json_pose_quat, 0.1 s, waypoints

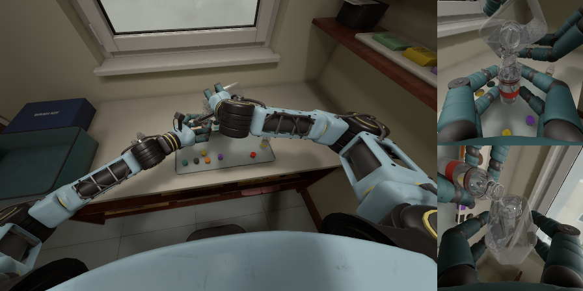R 521 -61 269, 86 7 -51, 46 33 82, 50, tips 19 -33 131, 19 33 131, -19 33 131, -19 -33 131. L 489 -14 206, 63 -74 -24, -76 -65 0, 25, tips 18 20 130, 19 -22 130, -19 -22 131, -19 20 131. Base. Head -8 56. Camera 124 -10 603, 55 -8 -83, -14 -99 0
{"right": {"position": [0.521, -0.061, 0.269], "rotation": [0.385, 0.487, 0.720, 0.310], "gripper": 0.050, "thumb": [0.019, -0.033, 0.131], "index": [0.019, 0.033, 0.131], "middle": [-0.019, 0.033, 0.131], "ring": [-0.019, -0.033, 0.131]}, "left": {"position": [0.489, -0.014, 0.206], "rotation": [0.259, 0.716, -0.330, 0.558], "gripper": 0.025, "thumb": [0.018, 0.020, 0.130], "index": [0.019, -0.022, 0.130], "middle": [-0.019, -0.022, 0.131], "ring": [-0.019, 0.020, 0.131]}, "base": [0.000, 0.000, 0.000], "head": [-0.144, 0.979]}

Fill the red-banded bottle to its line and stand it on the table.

{"right": {"position": [0.521, -0.062, 0.270], "rotation": [0.389, 0.484, 0.721, 0.308], "gripper": 0.035, "thumb": [0.019, -0.014, 0.127], "index": [0.019, 0.006, 0.123], "middle": [-0.019, 0.005, 0.123], "ring": [-0.019, -0.005, 0.123]}, "left": {"position": [0.489, -0.013, 0.206], "rotation": [0.258, 0.716, -0.327, 0.561], "gripper": 0.011, "thumb": [0.018, 0.004, 0.124], "index": [0.019, 0.002, 0.120], "middle": [-0.019, 0.004, 0.120], "ring": [-0.019, -0.006, 0.120]}, "head": [-0.150, 0.974]}
